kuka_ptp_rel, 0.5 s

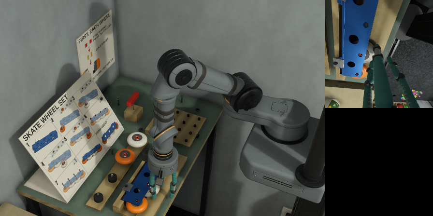R joints -6 -44 48 131 -18 1 96, 393 227 37, 0 -1 -100, -49 -87 1, 56. Torso joints 893. Base. Camera -27 1135 1304, 32 -68 -66, -90 -43 1

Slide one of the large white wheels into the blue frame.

PTP_REL {A1 -2.44, A2 3.90, A3 0.03, A4 -0.02, A5 0.09, A6 -0.02, A7 -1.54}
